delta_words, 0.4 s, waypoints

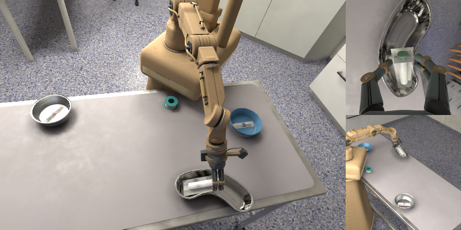R 203 657 247, 17 90 -40, -2 -41 -91, 42, tips 0 -28 122, 10 28 123, -10 28 123. Camera 1529, 8 80 60, 99 -11 0

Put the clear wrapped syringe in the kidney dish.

R right 1 up 4 tipaway 0 open 8t500495500i500505500m500505500
